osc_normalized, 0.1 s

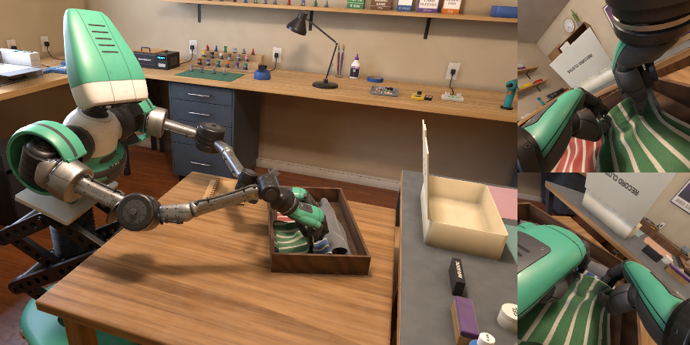R 802 -56 797, 10 18 -98, 96 25 14, 0, tips 16 42 122, 23 58 124, 6 57 123, -10 43 56, -22 42 51. L 789 14 804, 57 -2 -82, -81 -20 -55, 0, tips 16 -41 123, 24 -55 125, 6 -54 124, -10 -43 56, -22 -41 51. Base. Camera 856 -1016 1425, -20 89 -42, 97 24 4

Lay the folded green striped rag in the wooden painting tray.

[0.020, 0.004, -0.013, 0.023, -0.005, 0.006, 1.00, 0.000, 0.000, 0.000, 0.000, 0.000, 0.000, 0.000, 0.000, 0.000, 0.000, 0.000, 0.000, 0.000, 0.000, 0.000, 0.023, 0.004, -0.016, -0.010, -0.005, -0.011, 1.00, 0.000, 0.000, 0.000, 0.000, 0.000, 0.000, 0.000, 0.000, 0.000, 0.000, 0.000, 0.000, 0.000, 0.000, 0.000, 0.000, 0.000, 0.000]
